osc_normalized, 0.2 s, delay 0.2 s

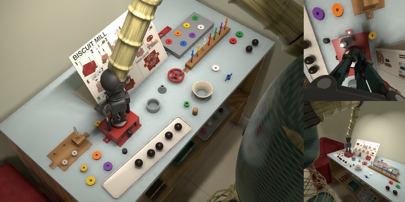R 677 33 883, 0 0 -100, 82 -57 0, 13. Base. Camera 146 552 2062, 33 -46 -83, -81 -58 0

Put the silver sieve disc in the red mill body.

[0.000, -0.002, -0.004, -0.004, -0.002, -0.001, 1.00, 0.000, 0.000, 0.000]
